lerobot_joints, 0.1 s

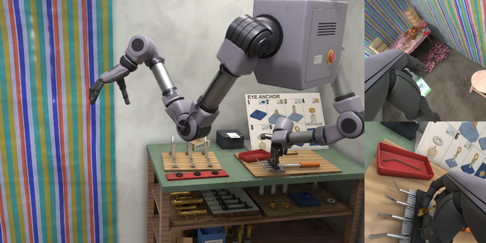R joints -35 -2 106 -39 -55 74, 228 -342 40, 0 0 -100, 55 -83 -1, 3, tips 10 32 107, 22 57 109, 5 45 63, -12 42 56, -28 39 51. L joints 26 2 115 -26 -109 32, 507 353 382, 5 0 -100, -68 -73 -4, 96, tips 15 12 123, 26 -105 124, 5 -106 125, -16 -106 122, -40 -102 103. Torso joints 766. Base. Camera -596 1170 704, 65 -70 -28, -73 -68 3
{"right_j1.pos": -35.4, "right_j2.pos": -1.7, "right_j3.pos": 106.1, "right_j4.pos": -39.0, "right_j5.pos": -54.6, "right_j6.pos": 73.9, "right_grip.pos": 4, "right_thumb_x.pos": 9.9, "right_thumb_y.pos": 32.4, "right_thumb_z.pos": 106.6, "right_index_x.pos": 21.8, "right_index_y.pos": 56.9, "right_index_z.pos": 109.3, "right_middle_x.pos": 5.0, "right_middle_y.pos": 44.7, "right_middle_z.pos": 63.0, "right_ring_x.pos": -11.7, "right_ring_y.pos": 41.8, "right_ring_z.pos": 55.9, "right_little_x.pos": -27.5, "right_little_y.pos": 39.1, "right_little_z.pos": 50.9, "left_j1.pos": 26.2, "left_j2.pos": 1.8, "left_j3.pos": 114.8, "left_j4.pos": -26.0, "left_j5.pos": -109.0, "left_j6.pos": 31.9, "left_grip.pos": 100, "left_thumb_x.pos": 15.0, "left_thumb_y.pos": 12.0, "left_thumb_z.pos": 123.1, "left_index_x.pos": 25.9, "left_index_y.pos": -105.4, "left_index_z.pos": 124.4, "left_middle_x.pos": 5.0, "left_middle_y.pos": -106.2, "left_middle_z.pos": 125.3, "left_ring_x.pos": -16.1, "left_ring_y.pos": -106.3, "left_ring_z.pos": 121.7, "left_little_x.pos": -39.7, "left_little_y.pos": -102.0, "left_little_z.pos": 103.2, "t1.pos": 766.0, "forward.pos": 0.0, "left.pos": 0.0, "turn_left.pos": 0.0}

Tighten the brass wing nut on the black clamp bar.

{"right_j1.pos": -38.1, "right_j2.pos": 0.5, "right_j3.pos": 109.9, "right_j4.pos": -34.4, "right_j5.pos": -50.8, "right_j6.pos": 65.1, "right_grip.pos": 6, "right_thumb_x.pos": 10.2, "right_thumb_y.pos": 31.2, "right_thumb_z.pos": 106.6, "right_index_x.pos": 21.8, "right_index_y.pos": 57.9, "right_index_z.pos": 108.2, "right_middle_x.pos": 5.0, "right_middle_y.pos": 44.7, "right_middle_z.pos": 62.9, "right_ring_x.pos": -11.7, "right_ring_y.pos": 41.3, "right_ring_z.pos": 55.8, "right_little_x.pos": -27.6, "right_little_y.pos": 38.5, "right_little_z.pos": 50.8, "left_j1.pos": 26.2, "left_j2.pos": 1.8, "left_j3.pos": 114.8, "left_j4.pos": -26.0, "left_j5.pos": -109.0, "left_j6.pos": 31.9, "left_grip.pos": 100, "left_thumb_x.pos": 15.0, "left_thumb_y.pos": 11.9, "left_thumb_z.pos": 123.1, "left_index_x.pos": 25.9, "left_index_y.pos": -105.4, "left_index_z.pos": 124.4, "left_middle_x.pos": 5.0, "left_middle_y.pos": -106.2, "left_middle_z.pos": 125.3, "left_ring_x.pos": -16.1, "left_ring_y.pos": -106.3, "left_ring_z.pos": 121.7, "left_little_x.pos": -39.7, "left_little_y.pos": -102.0, "left_little_z.pos": 103.2, "t1.pos": 766.2, "forward.pos": -0.1, "left.pos": 0.0, "turn_left.pos": 0.0}
